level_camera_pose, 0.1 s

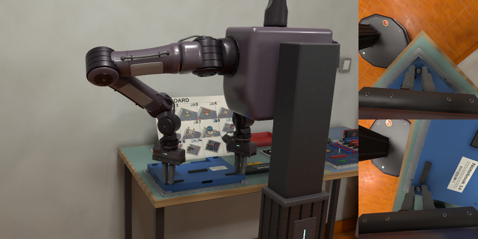R 251 525 1326, 0 100 0, -69 0 73, 14. L -26 525 1215, 0 100 0, -87 0 50, 14. Base. Camera 570, 1 24 97, 100 -2 0
R563631581500600500431500573014 L493631554500600500413500550014 B500500500

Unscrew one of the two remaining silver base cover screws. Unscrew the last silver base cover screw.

R563631581500600500467500594014 L493631554500600500441501581023
